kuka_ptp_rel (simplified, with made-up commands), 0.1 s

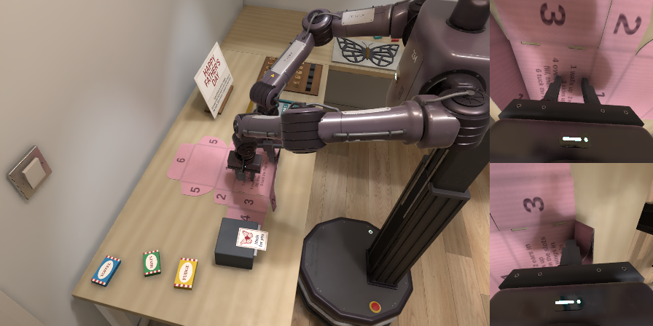R joints 76 13 -111 72 -67 3 60, 445 -60 25, -18 1 -98, -98 0 18, 0. L joints 82 10 -126 66 -44 11 62, 526 40 15, 0 -17 -99, 100 0 0, 40. Torso joints 797. Base. Camera 393 814 939, 12 -67 -74, -98 -20 2

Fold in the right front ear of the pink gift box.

R: PTP_REL {A1 -0.15, A2 2.77, A3 0.44, A4 1.05, A5 2.32, A6 -0.12, A7 -1.87}
L: PTP_REL {A1 -0.01, A2 -0.01, A3 -0.01, A4 -0.05, A5 0.01, A6 0.04, A7 -0.02}
